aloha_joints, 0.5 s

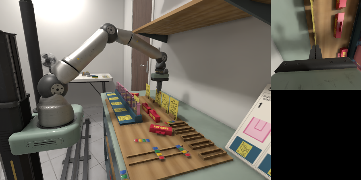R joints -29 43 -23 75 17 65 93, 635 162 121, 0 0 -100, -100 -2 0, 0. Torso joints 460. Base. Camera 219 -665 364, 28 93 -26, 96 -28 3
[-0.504, 0.751, -0.395, 1.315, 0.291, 1.136, 1.628, 0.00, 0.460, 0.000, 0.000, 0.000]

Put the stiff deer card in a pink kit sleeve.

[-0.509, 0.706, -0.406, 1.274, 0.273, 1.219, 1.642, 0.00, 0.460, 0.000, 0.000, 0.000]
